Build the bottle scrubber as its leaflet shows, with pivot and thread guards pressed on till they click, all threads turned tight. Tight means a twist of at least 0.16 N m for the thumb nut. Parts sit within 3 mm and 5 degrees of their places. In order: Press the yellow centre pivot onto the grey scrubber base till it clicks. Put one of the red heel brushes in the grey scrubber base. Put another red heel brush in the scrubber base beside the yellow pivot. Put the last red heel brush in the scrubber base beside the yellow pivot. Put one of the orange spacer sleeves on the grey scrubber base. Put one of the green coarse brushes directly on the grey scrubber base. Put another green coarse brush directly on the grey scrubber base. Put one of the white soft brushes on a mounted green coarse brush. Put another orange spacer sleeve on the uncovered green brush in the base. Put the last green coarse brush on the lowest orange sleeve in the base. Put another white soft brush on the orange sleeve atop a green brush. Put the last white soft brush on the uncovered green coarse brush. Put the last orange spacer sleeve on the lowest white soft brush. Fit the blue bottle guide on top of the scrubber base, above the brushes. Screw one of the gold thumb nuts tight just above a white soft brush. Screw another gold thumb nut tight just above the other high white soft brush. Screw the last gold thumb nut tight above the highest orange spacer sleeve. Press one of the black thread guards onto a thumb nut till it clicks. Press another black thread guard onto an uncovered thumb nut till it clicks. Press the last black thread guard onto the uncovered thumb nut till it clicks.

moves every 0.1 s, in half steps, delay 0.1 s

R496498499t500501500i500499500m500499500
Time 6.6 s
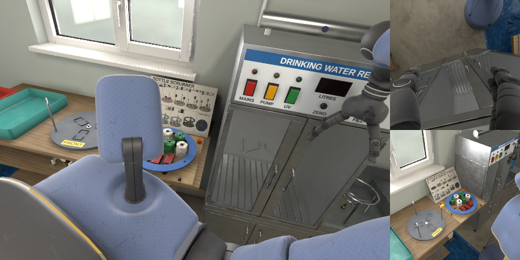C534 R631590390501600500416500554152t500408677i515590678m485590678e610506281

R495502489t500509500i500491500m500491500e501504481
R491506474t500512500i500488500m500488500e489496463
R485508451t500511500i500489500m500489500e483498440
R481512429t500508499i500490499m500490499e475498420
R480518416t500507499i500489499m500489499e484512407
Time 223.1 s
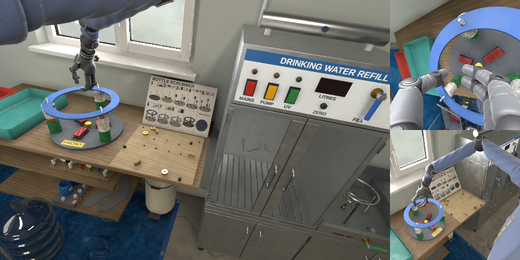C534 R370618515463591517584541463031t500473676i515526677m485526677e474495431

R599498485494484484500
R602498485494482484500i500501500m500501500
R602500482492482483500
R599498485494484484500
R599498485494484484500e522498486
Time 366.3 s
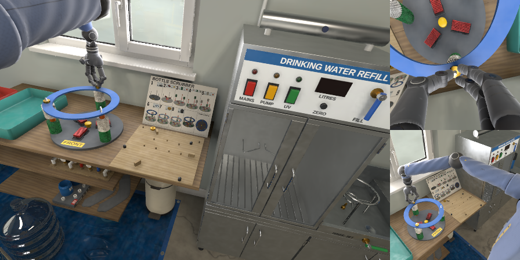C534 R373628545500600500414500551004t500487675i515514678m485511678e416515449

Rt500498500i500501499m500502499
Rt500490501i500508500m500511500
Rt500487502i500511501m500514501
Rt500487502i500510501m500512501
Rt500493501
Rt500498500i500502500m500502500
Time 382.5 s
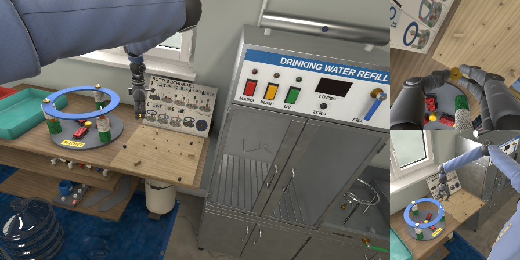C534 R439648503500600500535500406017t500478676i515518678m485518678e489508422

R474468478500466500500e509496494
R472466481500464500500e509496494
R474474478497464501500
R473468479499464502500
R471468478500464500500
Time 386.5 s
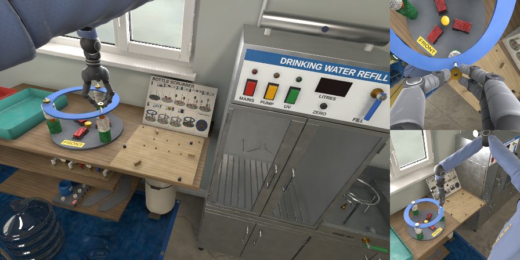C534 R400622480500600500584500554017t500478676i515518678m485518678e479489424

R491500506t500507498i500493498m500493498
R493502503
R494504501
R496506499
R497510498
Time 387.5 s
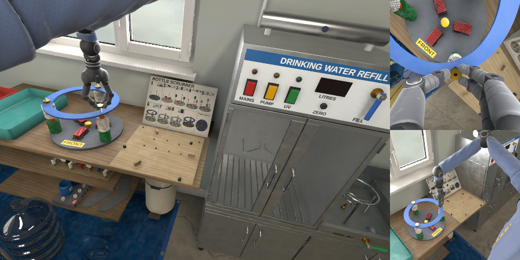C534 R398626481500600500584500554017t500478677i515518678m485518678e477491426

R497510498
R497510498
R498510499
R498510499e496500502
R497510498
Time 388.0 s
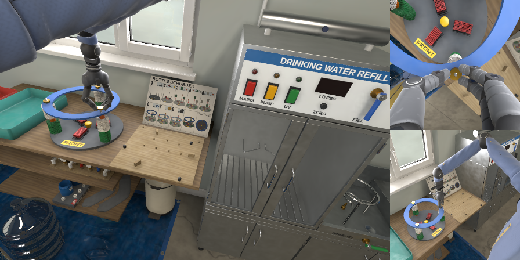C534 R398629481500600500584500554017t500478677i515518678m485518678e477492427

R497510498
R497510498
hold
R497500498
hold
hold
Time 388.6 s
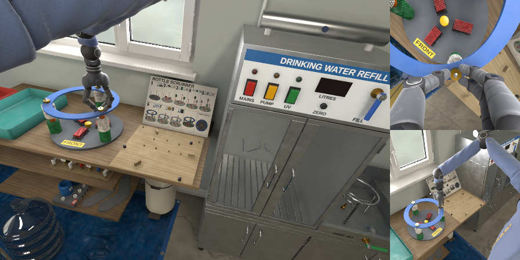C534 R398630481500600500584500554017t500478676i515518678m485518678e476493427

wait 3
R497500498500522500500
R498500499500560500500
R498502499500586500500
R497502498500596500500e511526498
R497502498500596500500
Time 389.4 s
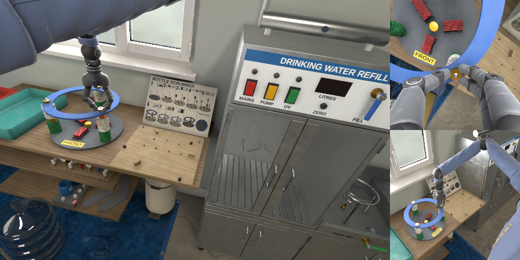C534 R398630481500600500600500509017t500478676i515518678m485518678e479497427

R497500498500596500500
R497500498501596498500
R497502498501594498500e506522502
R497502498500596500500
R497502498500596500500
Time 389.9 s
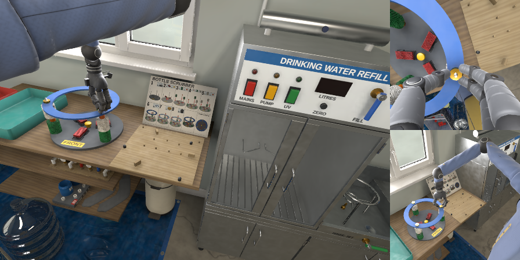C534 R399630481500600500567500426017t500478677i515518678m485518678e482504426

R497500498501596498500e506522499
R495500497501594498500
R495502497500594500500
R495502497500596500500e506522499
R495500497500596500500
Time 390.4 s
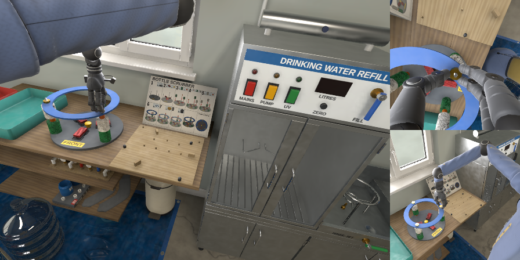C534 R399630481500600500481500402017t500478677i515517678m485518678e484510426

R495502497500596500500
R495502497500594500500e503520499
R494500498500594500500
R494500498500596500500
R496500499500596500500e501520498
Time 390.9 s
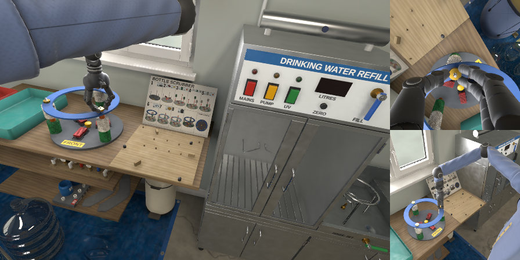C534 R399630481500600500411500455017t500477677i515516678m485517677e486516425

R497500498501594498500
R495500497501596498500
R494502498500596500500e500516500
R496500499500594500500
R495502497500596500500
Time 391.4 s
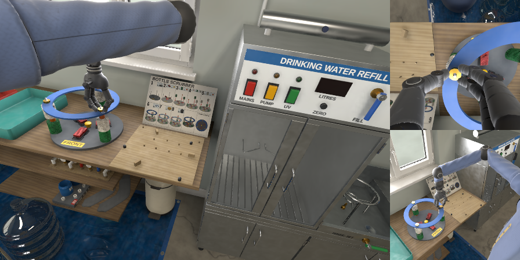C534 R399630481500600500410500544017t500477677i515516677m485517677e486521425

R495500497500594500500e503518499
R495500497500590500500
R494500498500588500500e499494502
R495500497500586500500e496480502
R495500497501586498500t500508497i500497498m500496498
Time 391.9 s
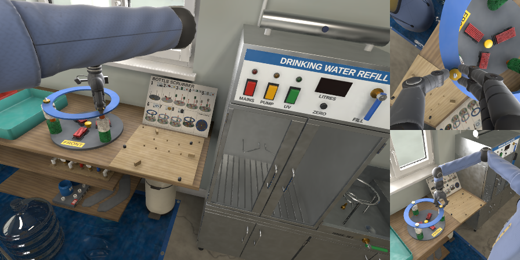C534 R399630481500600500476500597017t500477677i515516677m485517678e486521425

R494502498500562500500t500503499i500498499m500498499
R495502497500524500500t500499500i500501500m500499500e501502498
Rt500497500i500501500m500501500
Rt500497500i500503500m500502500
R497498498t500496500i500504500m500503500
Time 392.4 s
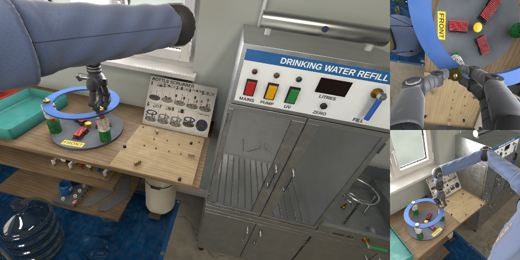C534 R399630481500600500512500599021t500475677i515518677m485520678e486522425

hold
Rt500499500m500502499
hold
R498500499500472500500
R498500499502432501500
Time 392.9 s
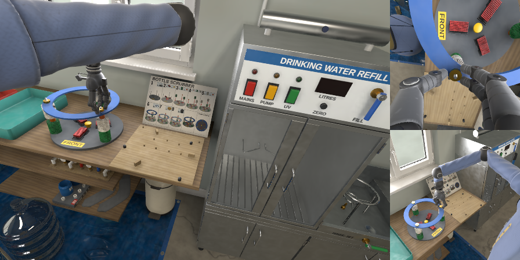C534 R399630481500600500503500600027t500472677i515521677m485523677e486522425

R499500497502410501500i500502500m500501500e500484500
R499500497500406500500t500501500i500503501m500502501
R498500499500406500500
R499504497500406500500e497484501
R500498500499406502500i500501500
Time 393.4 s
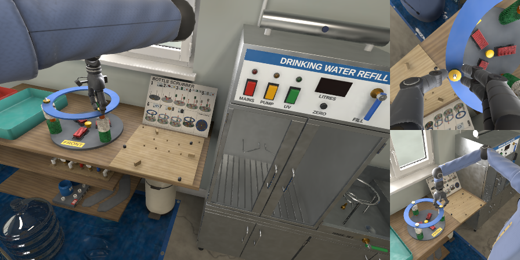C534 R399631481500600500424500565028t500473677i515524678m485524678e485517425

R498498499499406502500i500501500
R498496499500406500500e493476503
R498500499500406500500
R496500499500408500500
R498500499500406500500e493478503
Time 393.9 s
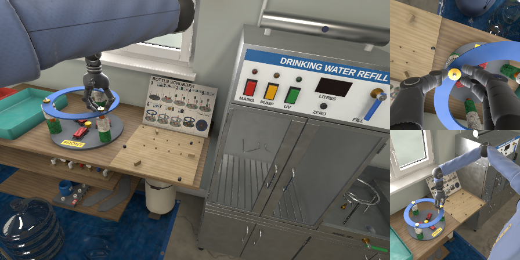C534 R399630481500600500402500481029t500473677i515525678m485524678e484512426

R498500499500406500500
R497500498500406500500
R497500498500406500500e494478501
R498500499501408503500
R499500497499406502500e494476501
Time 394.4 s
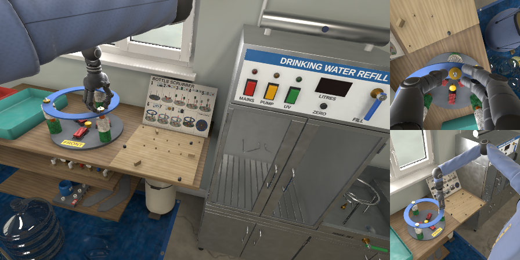C534 R399630481500600500455500411029t500473677i515525678m485524678e482506426

R498500499500406500500
R497500498500406500500
R495502497500406500500e492478502
R497498498502406501500
R498498496502406501500e490474500
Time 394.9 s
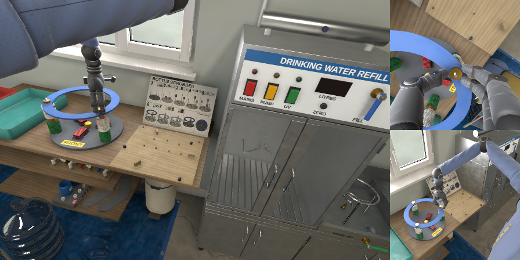C534 R398630481500600500543500410029t500473677i515525678m485524678e479500427

R499500497500406500500
R498500499500406500500
R497500498499408502500e487474501
R498500496499408502500
R499498497500406500500t500506500i500495500m500495500
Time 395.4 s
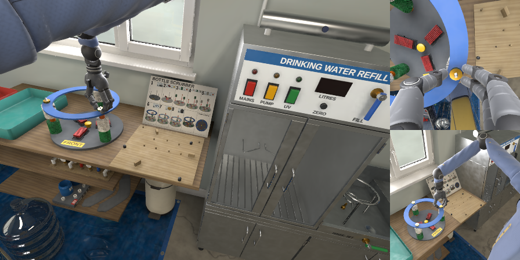C534 R398630481500600500597500478029t500473677i515525678m485524678e476492427

R499500497500406500500e484472502
R497500498500406500500t500506500i500495500m500495500
R498500496500404500500t500501500i500494500m500499500
R499500497499410502500t500503499i500498499m500498499e486472500
R499500497499444502500t500506497i500497498m500496498
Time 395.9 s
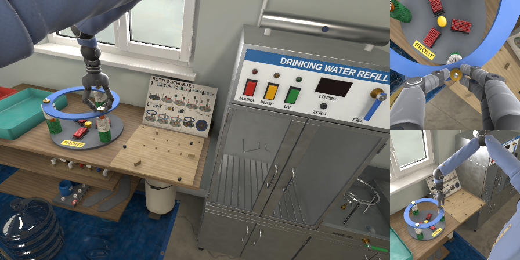C534 R398630481500600500578500563021t500477678i515520679m485521678e471484428

R498500499500482500500t500510496i500495498m500493498
R498500499i500495498m500494498
Rt500508498i500496499m500495499
R498498499500506500500t500509497i500496498m500494498
R498498499500542500500t500510497i500495498
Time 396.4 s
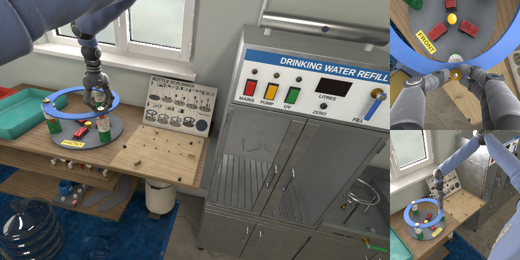C534 R398630481500600500573500568020t500478677i515519678m485520678e471484428

R498500499501580498500m500493498
R498500499501594498500t500509497i500496499m500494498
R498500499501594498500i500495499m500494498e517526500
R498500499501594498500
R498500499501594498500
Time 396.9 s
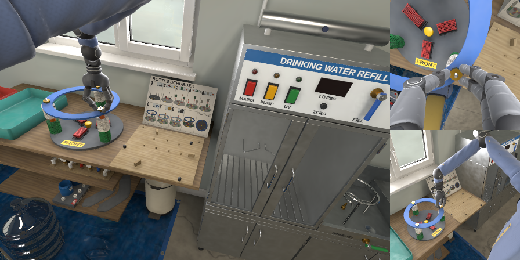C534 R398630481500600500599500490018t500479677i515518678m485520678e475491428

R498500499500594500500e514526497
R499500497500594500500
R498500496501594498500
R497500498501594498500e510524500
R498500496500594500500
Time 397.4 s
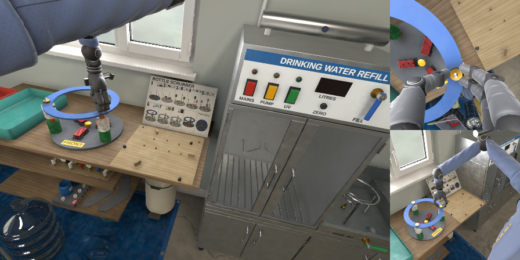C534 R399630482500600500553500415018t500479677i515519678m485519677e479499427

R498500496500594500500
R498500496501594498500e506522499
R496500495499592497500
R495500497498594499500
R495500497500594500500e508522498
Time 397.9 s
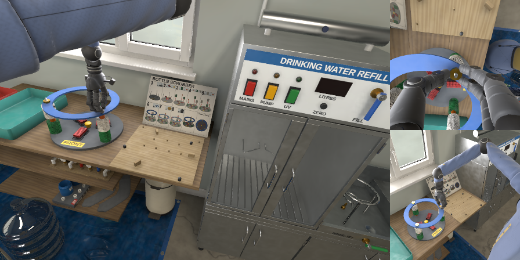C534 R399630482500600500465500406018t500478677i515518678m485519677e482506426

R496500495500592500500
R495500497500594500500
R495500497501594498500e504520501
R493500496501594498500
R493500496500594500500
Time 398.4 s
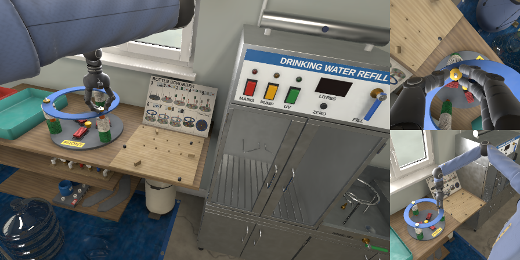C534 R399630481500600500405500470018t500478677i515518678m485518677e484511426

R495500497500594500500e504520498
R494500498500594500500
R492500497500594500500
R492500497500594500500e502516501
R494500498500594500500e500512500
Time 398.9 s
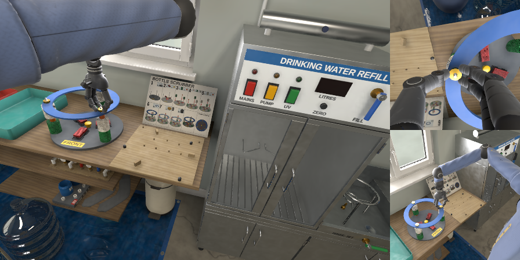C534 R399630481500600500417500556018t500478677i515517678m485518677e485517425

R492502497501594498500t500511496m500497499
R494500498501594498500
R494500498500594500500e503516499
R494500498500594500500
R493500500500578500500t500506498i500498499m500498499
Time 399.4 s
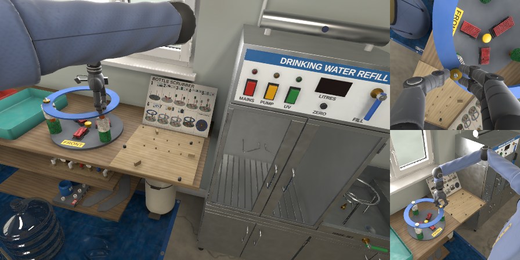C534 R399631481500600500493500600017t500478677i515518678m485519677e486522425

R493500500502542501500t500501500i500499500m500499500
R496500499t500498500i500501500m500501500
R496500499500500500500t500497500i500503500m500502500
Rt500496500i500504500m500504500
Ri500504500
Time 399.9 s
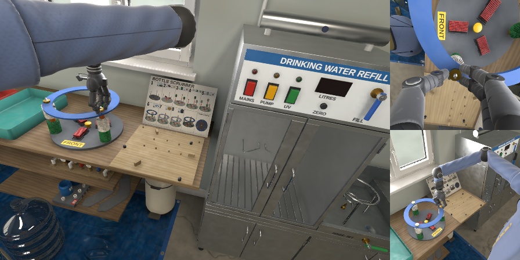C534 R399630481500600500512500599023t500475677i515520678m485521677e486523425

Rm500503500
Ri500503500m500501500
R498500496500484500500m500501500
R499500497500448500500i500502500e499486502
R498500499500418500500t500500499
R498500499500408500500i500501500
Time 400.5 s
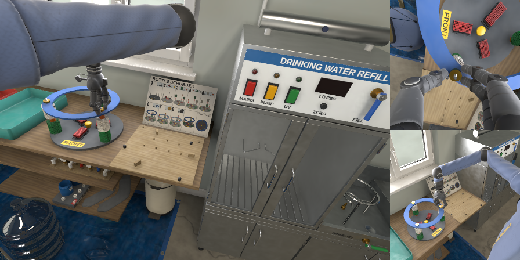C534 R399631481500600500485500599028t500473677i515524678m485524677e486521425

R498500499502406501500m500501500e497480501
R499500497502406501500
R499498497500406500500
R498498499500408500500e493480503
R498500499500406500500
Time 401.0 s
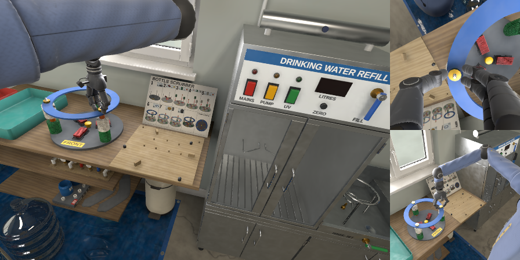C534 R399630481500600500413500549029t500473676i515525678m485525678e485516425

R498500499500406500500t500501500
R498500499499406502500e493480503
R498502499500406500500
R497498501500406500500
R497500498500406500500e493478503
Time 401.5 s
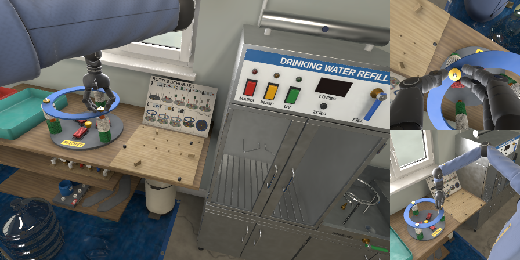C534 R399631481500600500408500461029t500473676i515525678m485525678e483511426

R498500499500406500500
R498500499500406500500
R497500498499406502500e494478501
R498500496499406502500
R498498499502406501500
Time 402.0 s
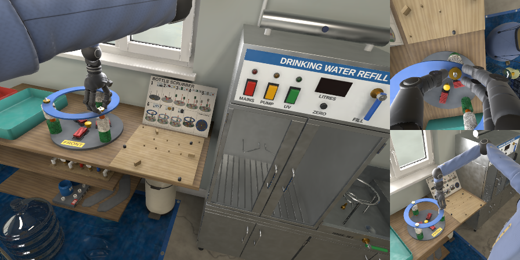C534 R399631481500600499474499403029t500474676i515525678m485525678e481504427

R498500499502408501500e492476502
R497500498500408500500
R497500498500406500500
R498500496500406500500e490476500
R498500496500406500500
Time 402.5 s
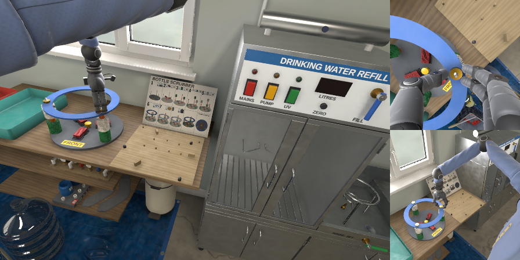C534 R398631481500600500560500420029t500474676i515525678m485525678e478498427

R497498498499406502500e488474499
R498500496499406502500
R499498497502406501500t500503500i500497500m500498500
R499500497500408500500t500504500i500496500m500496500e486472503
R498500499500406500500t500504500i500496500
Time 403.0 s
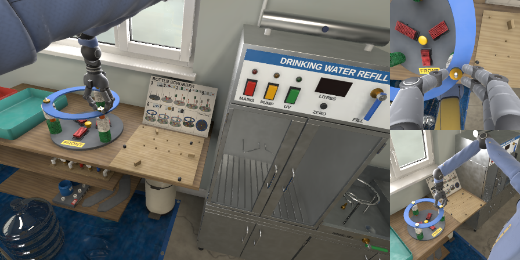C534 R398630481500600500600500498026t500475676i515524678m485524677e475490427

R497500498499404502500t500499500i500496500m500496500
R499500497499404502500t500499500i500496500m500496500e483470500
R501498498500430500500t500501500i500499500m500501500
R498500496500470500500t500505499i500498499m500499500
Rt500509498i500497499m500497499
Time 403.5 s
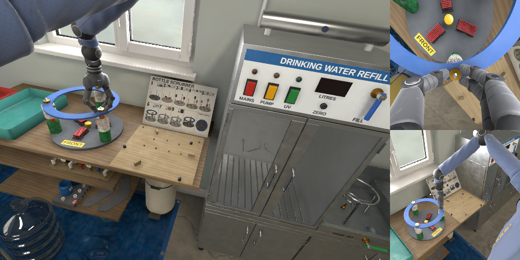C534 R398630481500600500573500569022t500476677i515519678m485520678e471484428

R498500499500500500500t500509497i500495498m500494498
Ri500495498
Rt500508497i500494498m500494498
R498500499500526500500
R498500499501566498500
R498500499501590498500
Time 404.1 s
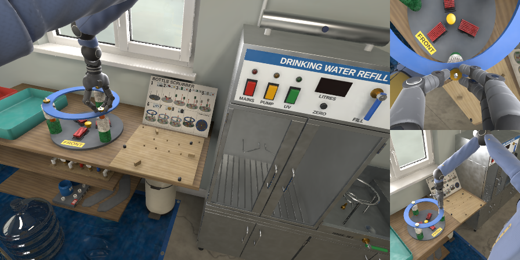C534 R398631481500600500582500557018t500478676i515518677m485519677e472487428

R498500499501596498500e518528498
R498500499501596498500
R498500499501594498500
R498500499500594500500e514524497
R498500499500594500500
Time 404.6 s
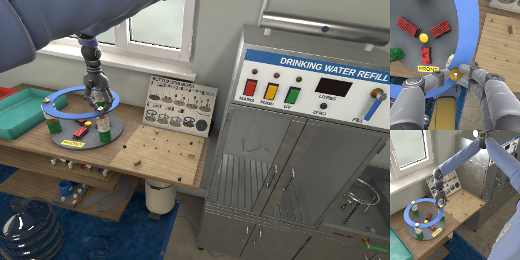C534 R398631481500600500595500470018t500478676i515518677m485519677e477494427

R497500498501594498500
R497500498501594498500
R498500496500594500500e510522500
R498500496500594500500
R497500498501594498500
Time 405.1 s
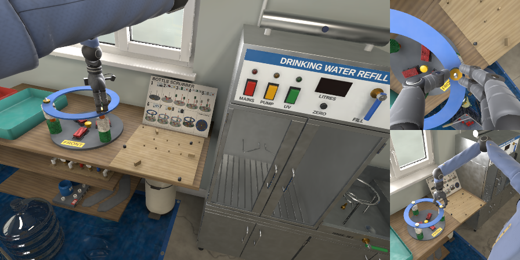C534 R399630481499600500535500406018t500478676i515518677m485519677e481501426

R498500496501594498500e506522499
R498500496500594500500
R497500498500594500500
R497500498498594499500e504522501
R495500497498594499500
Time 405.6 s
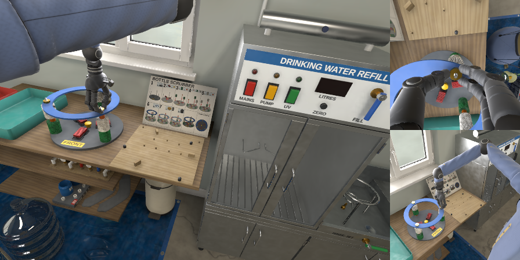C534 R399631481500600500447500415017t500478676i515518677m485518677e483508426

R495500497501592498500
R495498497501594498500e506518499
R495500497500594500500
R495500497500594500500
R495498497500594500500e503516499
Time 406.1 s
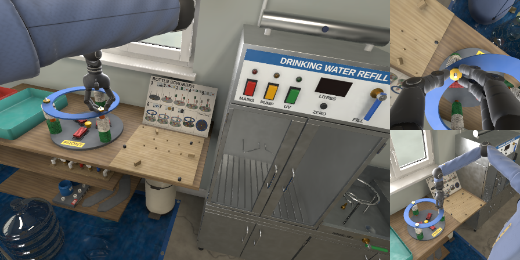C534 R399631481500600500401500489017t500478676i515518677m485518677e485514425

R495500497500594500500
R494500498501594498500
R495500497501594498500e501518498
R494500498500594500500
R494498498500594500500
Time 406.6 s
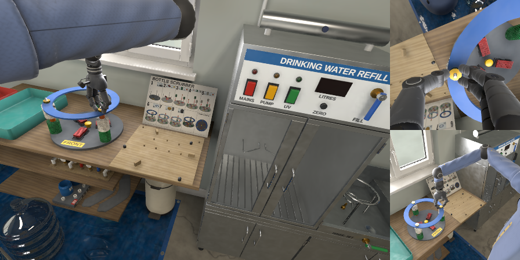C534 R399631481500600500430500572017t500478676i515517677m485518677e486519425

R494500498500594500500t500510497i500497499m500497499e500514500
R494500498500594500500
R494500498500590500500t500508497i500497499m500498499
R494500498500558500500t500503499i500499500m500499500
Rt500499500i500500499m500499500
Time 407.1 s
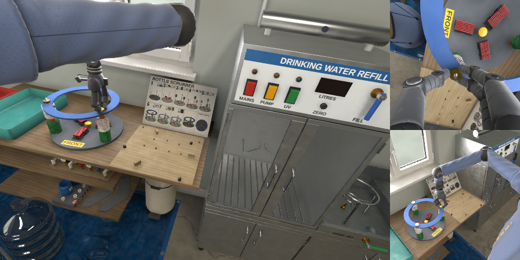C534 R399631481500600500509500600018t500478676i515518677m485519677e486523424

Rt500497500i500502500m500501500
Rt500496500i500503500m500503500
hold
Rt500499500
hold
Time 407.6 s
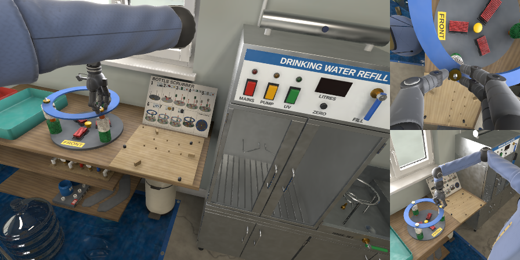C534 R399631481500600500512500599025t500473677i515520677m485522677e486523425

R499500497501496498500m500500499
R499500497500464500500e499488502
R498500499500426500500
R498498499500410500500
R499500497500406500500i500502500m500501501e499482502
